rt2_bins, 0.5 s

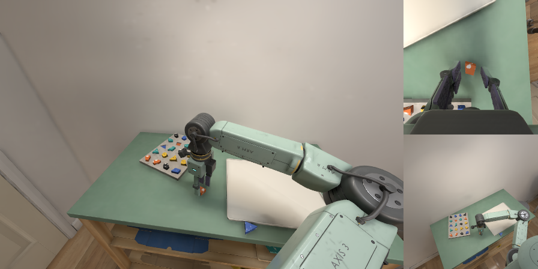R 597 52 41, 0 -1 -100, -92 40 0, 43. Base. Camera 245 10 492, 84 10 -54, 11 -99 0

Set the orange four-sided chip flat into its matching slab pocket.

0 128 128 117 128 128 128 219 128 128 128
